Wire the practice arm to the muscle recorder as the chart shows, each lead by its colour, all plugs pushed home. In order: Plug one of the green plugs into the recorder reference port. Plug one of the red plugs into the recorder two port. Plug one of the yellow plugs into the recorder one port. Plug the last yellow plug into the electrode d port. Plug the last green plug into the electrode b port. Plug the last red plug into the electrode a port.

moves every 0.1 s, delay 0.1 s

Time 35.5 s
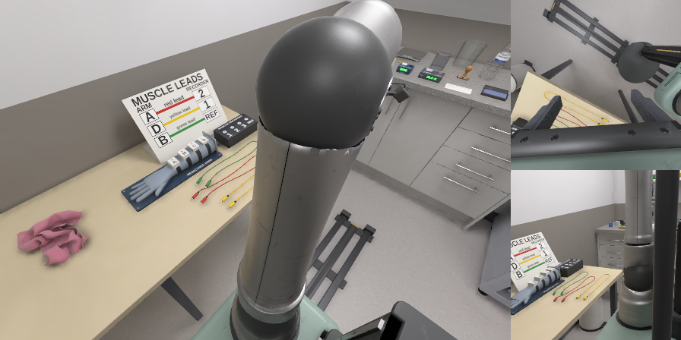C547 R556598368499600502489502401110e510521292 E453547

hold
B500498500
B500492500
B500483500
B500474500
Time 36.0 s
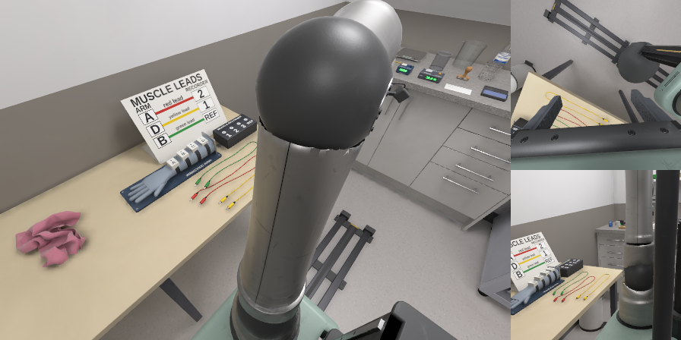C547 R556598368499600502489502401110e509521292 E453547

B500466500
B500460500
B500453499
B500447499
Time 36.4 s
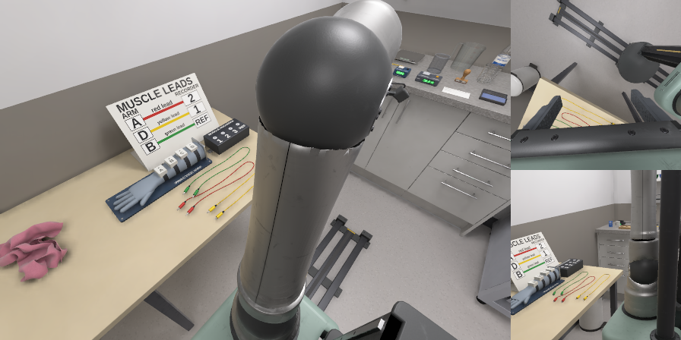C547 R556598368499600502489502401110e508521291 E453547

B499442500
B499438500
B501435500
B500433500
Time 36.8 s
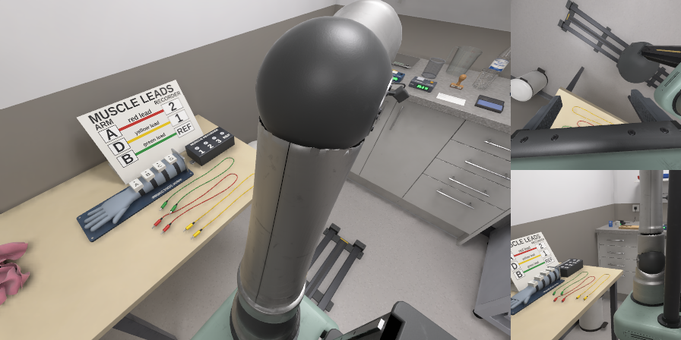C547 R556598368499600502489502401110e507521290 E453547

B499433499
B500432499
B500433500
B500435500
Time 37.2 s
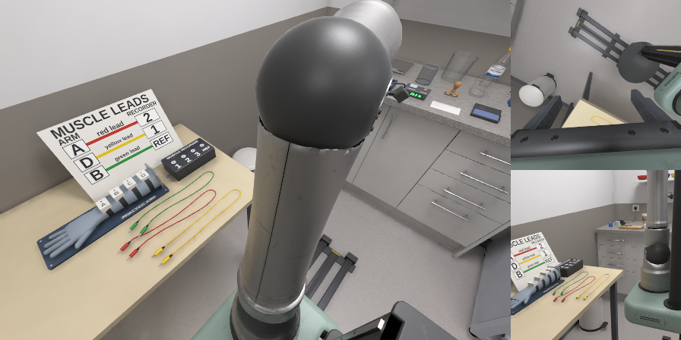C547 R556598368499600502489502401110e507521289 E453547

B500438500
B500441500
B500446499
B500452499
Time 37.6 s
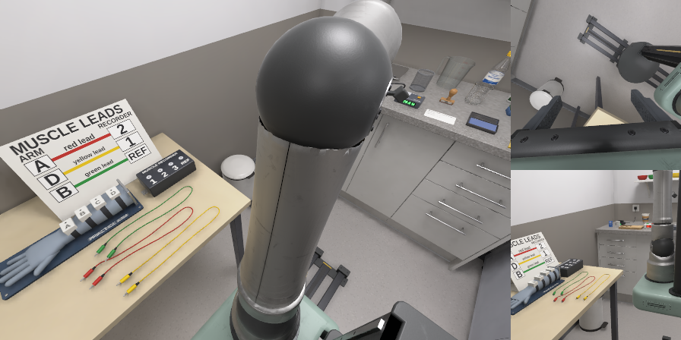C547 R556598368498600502489502401110e507521290 E453547

B500459500
B500466500
B500473500
B500481500
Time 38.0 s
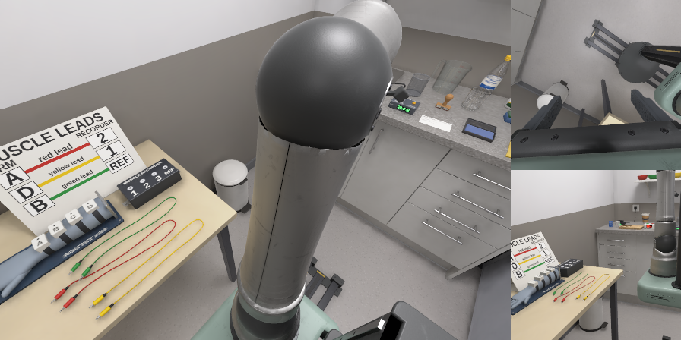C547 R556598368498600502489502401110e508521291 E453547

B500490500
hold
hold
hold
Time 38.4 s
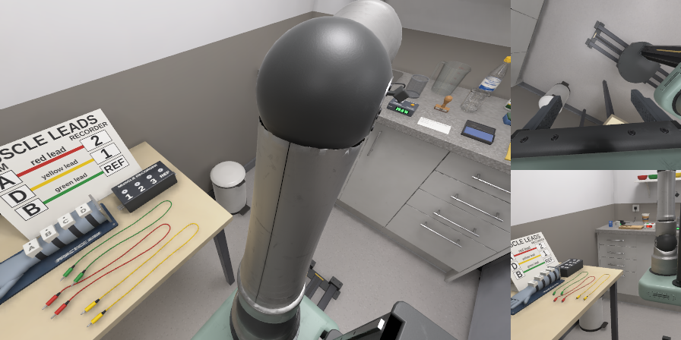C547 R556598368498600502489502401110e510521293 E453547

hold
hold
E513500
E539500
E573500
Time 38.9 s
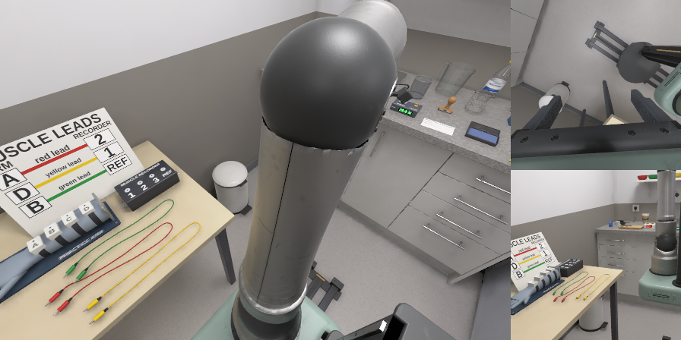C547 R560598366499600502486502401110e511521292 E454547

E603501
E624501
E631501
E623501
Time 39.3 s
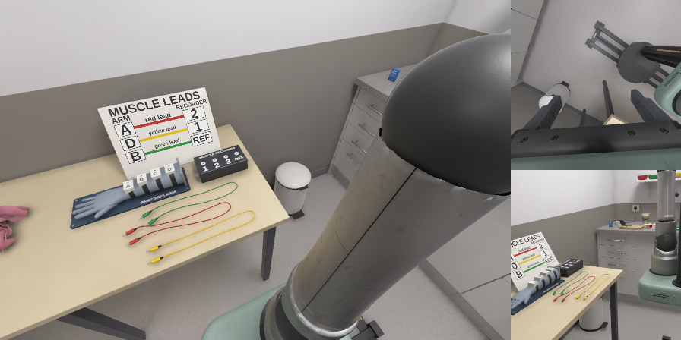C547 R613598325500600502444502417110e536521279 E480547

E601501
E568500
hold
hold
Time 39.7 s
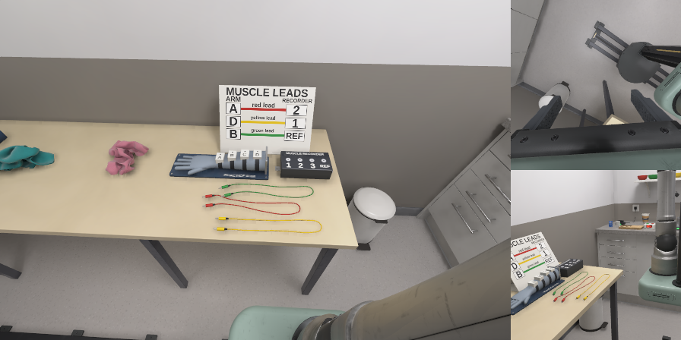C547 R641598269501600502415502447110e552521259 E504547

hold
hold
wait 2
R499500501
R493500506500498502500
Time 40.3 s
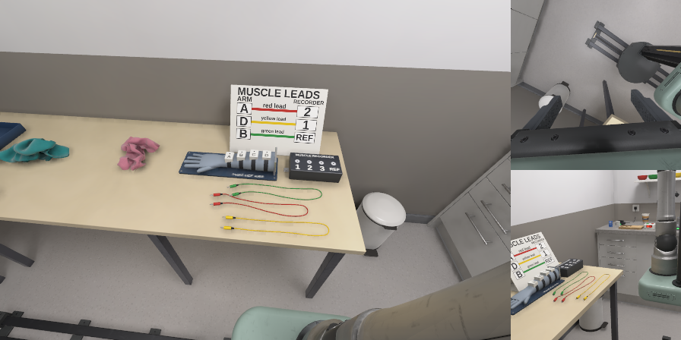C547 R642598265501600502414502450110e553521257 E506547

R484501514500495505500
R473502524499493508500
R464503531499491511500
R460505536500489512500
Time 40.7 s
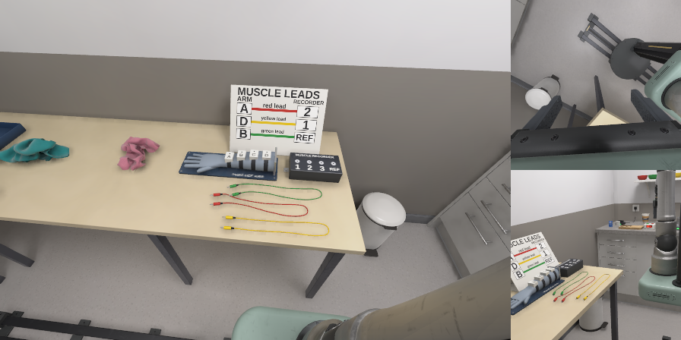C547 R633599273491600501418493442110e551521257 E506547

R459507536501489512500
R459508536502489513500
R459509536502489513466
R460511536502489513500
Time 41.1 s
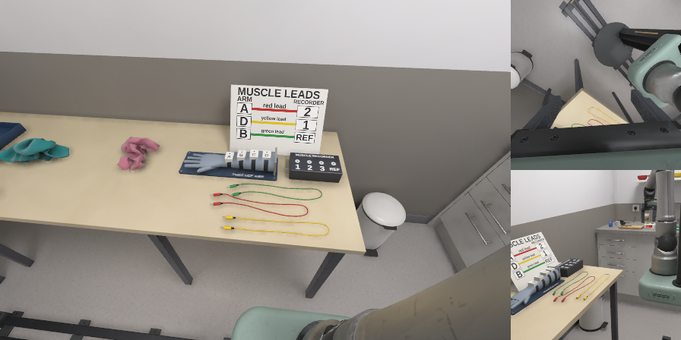C547 R615602289473596500432481429110e549521259 E506547

R460511536503489513460
R460512536503490514460
R460513535504490514460
R460513535505490513487
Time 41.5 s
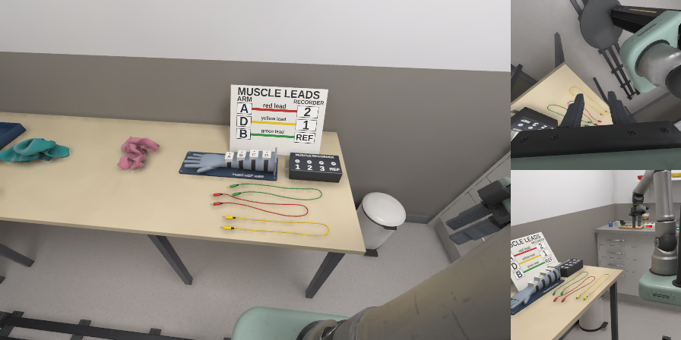C547 R597607306454589497450472418026e551521263 E506547

R460513535505491513500
R460514536505491513500
R461515536506491513500
R461515535506492513500
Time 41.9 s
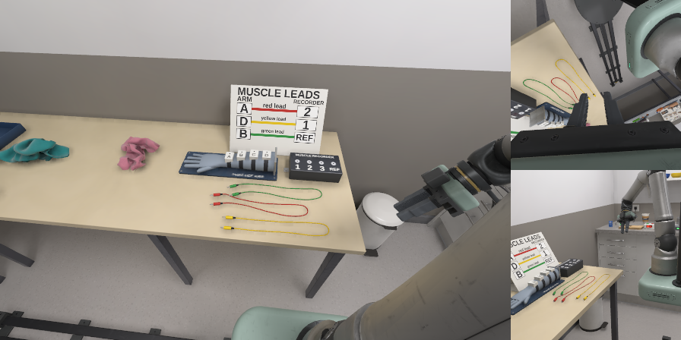C547 R579613322438578495469470410024e556523270 E506547

R461515535507492512500
R461515535508492508500
R460515535508493505500e507507517
R461515536508493502500
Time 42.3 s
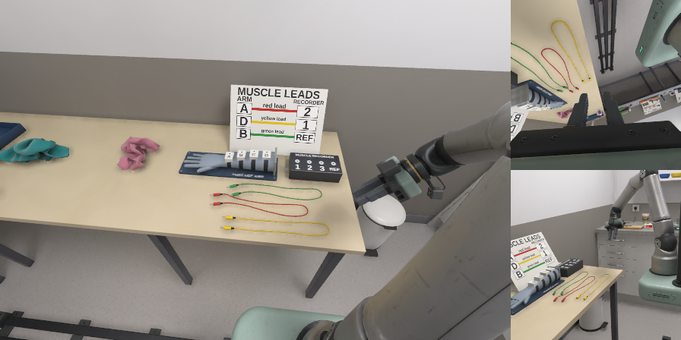C547 R561620338428569494485476404024e561527280 E506547

R462515536509493501500
R460514536509493501500
R461514535508493500500
R462514536509493500500
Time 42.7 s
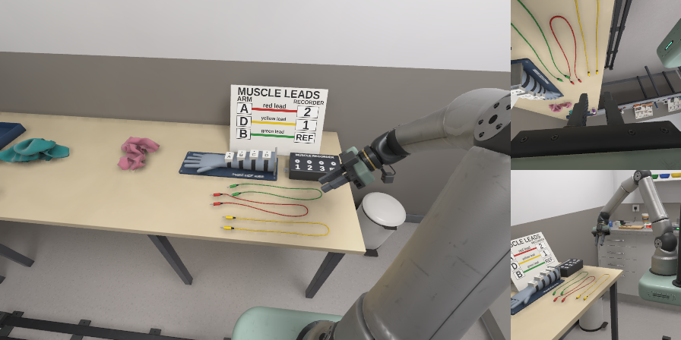C547 R544626354427568494497488401024e562530289 E506547

R463513534509494501500
R471510526506496500500
R482506518504497500500
R492502510503499500500
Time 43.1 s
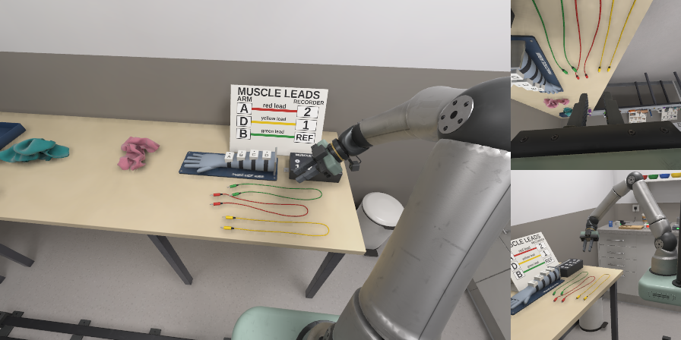C547 R529631366427568494506498400024e562535299 E506547

R498501503
hold
hold
R494503505
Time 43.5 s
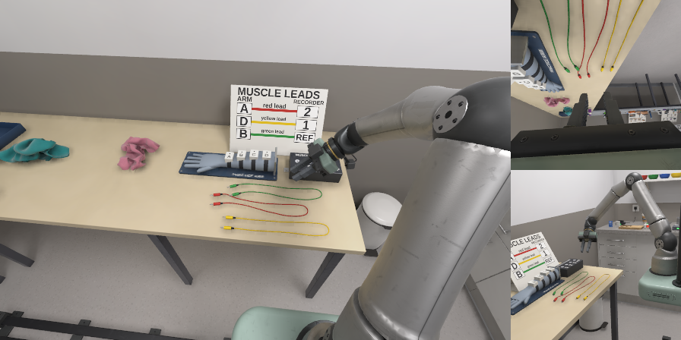C547 R528632368427568495507500400024e562536300 E506547

R485505511
R478509517500501500500
R475512519
R473515521500502501500
